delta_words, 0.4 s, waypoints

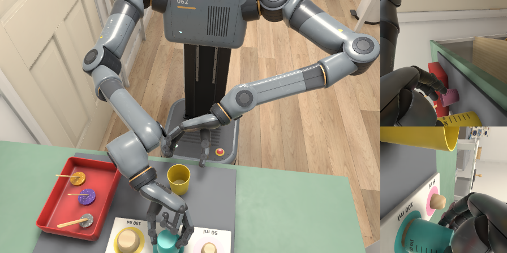R -50 672 194, -6 59 -80, 100 1 -7, 40, tips 17 18 123, 26 76 125, 6 73 124, -14 42 56. L -11 675 414, -28 58 -77, 94 1 -33, 77, tips 17 0 124, 28 -93 125, 6 -94 125, -17 -94 121. Camera 752, 0 79 61, 100 0 0

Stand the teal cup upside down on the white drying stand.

R down 8 close 14t501513498i499493499m500493498r500500500 L right 1 near 1 close 1t500500500i500500500m500500500r500500500
